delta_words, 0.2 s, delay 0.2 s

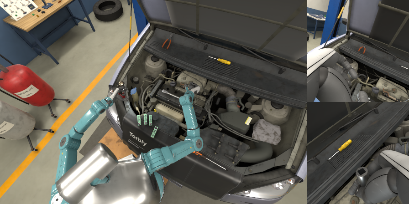R 229 918 652, -17 38 91, 98 20 10, 0, tips 8 51 119, 19 41 120, 6 45 62. L -221 839 522, 88 46 14, 12 6 -99, 18, tips 18 -24 107, 17 -70 108, 7 -43 74. Base. Camera 2006, -6 88 48, 100 7 0

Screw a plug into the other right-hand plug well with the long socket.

R left 6 up 6 away 18 tipaway 0 open 1t506501500i499504502m500499501 L right 0 open 1t500500500i500500500m500499499 B500500500
